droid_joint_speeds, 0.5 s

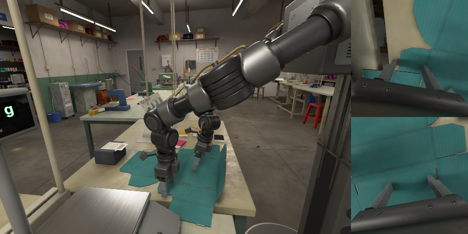R joints 51 -5 -92 58 -58 -46 144, 489 27 17, 27 -2 -96, -6 -100 0, 92. L joints 59 14 -89 40 -62 -10 106, 576 221 18, -1 -5 -100, -12 -99 5, 66. Torso joints 917. Base. Camera 418 744 454, 22 -93 -28, -98 -22 -3

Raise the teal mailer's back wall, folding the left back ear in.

[0.00, 0.00, 0.00, 0.00, 0.00, 0.00, 0.00, 0.16, 0.00, 0.00, 0.00, -0.02, 0.01, 0.01, -0.01, 0.40, 0.000, 0.000, 0.000, 0.000]
